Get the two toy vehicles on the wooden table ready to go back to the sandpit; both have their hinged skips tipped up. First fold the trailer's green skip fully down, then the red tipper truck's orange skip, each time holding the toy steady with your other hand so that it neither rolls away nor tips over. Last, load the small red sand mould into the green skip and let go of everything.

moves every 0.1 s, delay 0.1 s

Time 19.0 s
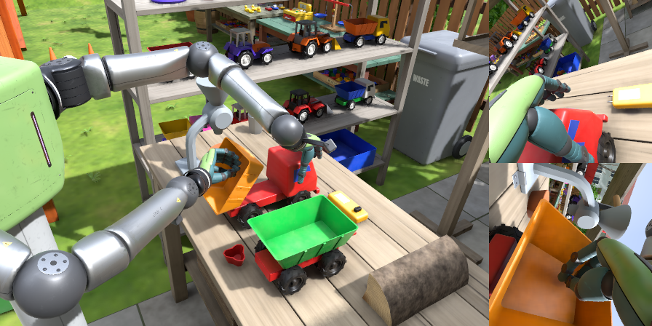C533 R499646456582538543460484590000t514552621i526549623m503547623r488551622l472553609e434615339 L551651469510598514447517417096t515511623i521395624m505395625r488394622l473399604e477585502

hold
R500500500e492520501
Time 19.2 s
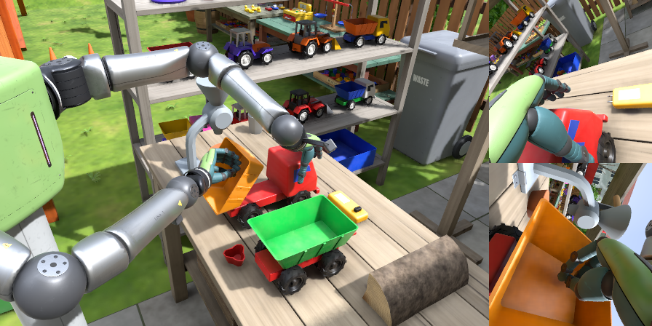C533 R499646456582538543460484590000t514552621i526550623m503547623r488551622l472553609e433616339 L551651469510598514447517417096t515511623i521395624m505395625r488394622l473399604e477585502

R501500500500501499500e492520502 Lt500496501i500505501m499504500r500505500l499505503
R502502500e496510502 Lt500490501i500510501m499510500r500511500l499510505
